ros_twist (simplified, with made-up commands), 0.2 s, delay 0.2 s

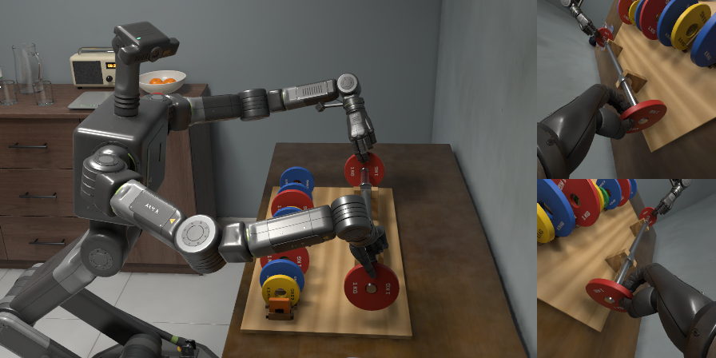R 668 -296 141, 34 2 -94, -4 100 1, 5, tips 16 37 124, 24 57 125, 7 57 125, -10 43 56, -22 42 51. L 660 330 142, 34 -1 -94, 2 100 -1, 5, tips 15 -36 124, 24 -57 125, 6 -56 125, -10 -43 56, -22 -41 51. Base. Camera 615 -1563 951, -12 90 -42, 99 12 -3

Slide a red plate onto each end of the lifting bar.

right_twist: {linear: {x: -0.001, y: 0.075, z: 0.003}, angular: {x: 0.00, y: 0.00, z: 0.00}}
right_gripper: {position: 0.000}
right_thumb: {thumb_x: 0.000, thumb_y: 0.000, thumb_z: 0.000}
right_index: {index_x: 0.000, index_y: 0.000, index_z: 0.000}
right_middle: {middle_x: 0.000, middle_y: 0.000, middle_z: 0.000}
right_ring: {ring_x: 0.000, ring_y: 0.000, ring_z: 0.000}
right_little: {little_x: 0.000, little_y: 0.000, little_z: 0.000}
left_twist: {linear: {x: 0.001, y: -0.077, z: 0.000}, angular: {x: 0.00, y: 0.00, z: 0.00}}
left_gripper: {position: 0.000}
left_thumb: {thumb_x: 0.000, thumb_y: 0.000, thumb_z: 0.000}
left_index: {index_x: 0.000, index_y: 0.000, index_z: 0.000}
left_middle: {middle_x: 0.000, middle_y: 0.000, middle_z: 0.000}
left_ring: {ring_x: 0.000, ring_y: 0.000, ring_z: 0.000}
left_little: {little_x: 0.000, little_y: 0.000, little_z: 0.000}
cmd_vel: {linear: {x: 0.000, y: 0.000}, angular: {z: 0.00}}
